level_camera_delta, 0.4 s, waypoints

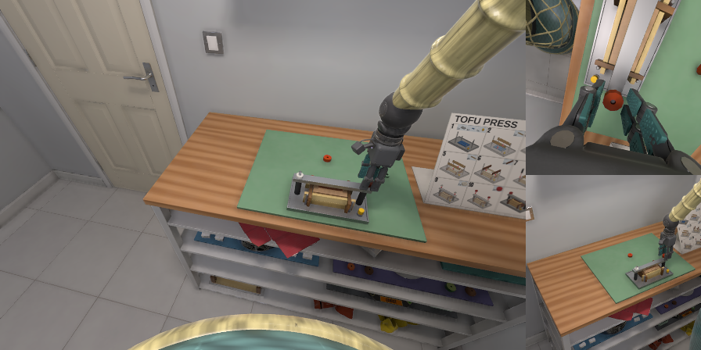R 318 506 499, 0 100 0, 19 0 98, 39. Base. Camera 640, 0 70 72, 100 0 0

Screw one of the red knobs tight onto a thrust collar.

R501500499500412500500 B500500500
